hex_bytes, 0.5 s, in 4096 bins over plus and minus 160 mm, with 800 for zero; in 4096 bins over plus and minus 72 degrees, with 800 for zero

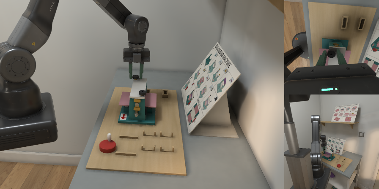R -13 452 1118, 0 100 0, 100 0 10, 33. Base. Camera 600, 1 44 90, 100 -3 0

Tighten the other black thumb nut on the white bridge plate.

7F97F97F77FC7FC1BDB31800800800
